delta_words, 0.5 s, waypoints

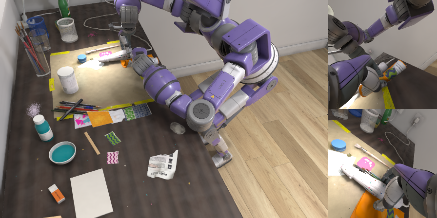R -178 736 1106, 8 97 -21, -35 23 91, 64, tips 15 8 124, 21 86 125, 4 86 125, -13 87 122. L -105 745 1024, -14 88 44, 14 46 -88, 0, tips 16 -39 123, 17 -54 124, 7 -45 62, -10 -43 56. Camera 770, 0 71 70, 100 0 0

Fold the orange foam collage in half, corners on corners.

R right 0 close 20t500510500i500489500m500490500r500491500 L right 0t505464480i507534479m500500501r500501500
